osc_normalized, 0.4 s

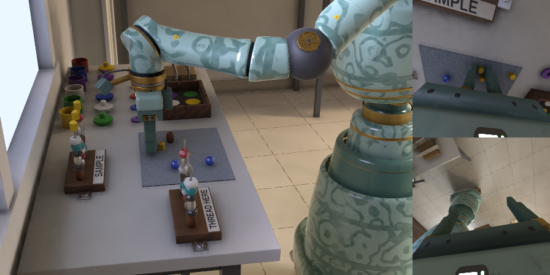R 334 -307 276, 0 0 -100, 0 -100 0, 110. L 592 339 20, 1 0 -100, 12 -99 0, 22. Camera 501 1329 520, -2 -90 -44, -100 2 -1

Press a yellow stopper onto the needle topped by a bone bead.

[0.000, 0.000, 0.000, 0.000, 0.000, 0.000, -1.00, 0.000, -0.001, -0.017, 0.000, 0.000, 0.000, 0.61]
